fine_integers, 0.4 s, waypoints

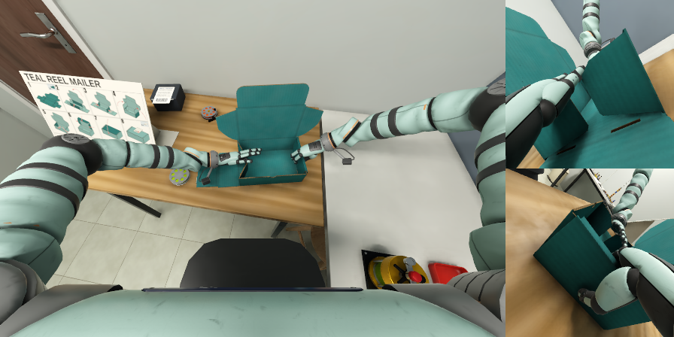R 474 -180 26, 8 18 -98, -8 98 17, 3, tips 13 35 101, 18 50 104, 3 51 103. L 459 26 11, -3 -64 -77, -34 73 -59, 24, tips 47 -87 62, 22 -121 81, 4 -127 88. Base. Head 0 53. Camera 124 2 580, 50 0 -87, 0 -100 0
47357,-18013,2646,-1167,30438,2694,348,1260,3456,10126,1758,5031,10421,261,5096,10315,45867,2584,1079,4734,-27868,9995,2404,4717,-8703,6225,2206,-12058,8097,373,-12675,8810,0,0,0,-16,9319

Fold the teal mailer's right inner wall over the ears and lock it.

47558,-17814,1246,-1181,30491,2412,0,1492,4692,9587,1712,3872,10005,366,4589,10215,45866,2384,679,4753,-27839,9945,2482,4742,-8700,6326,2219,-11972,8161,265,-12879,8494,14,-29,3,-21,9319
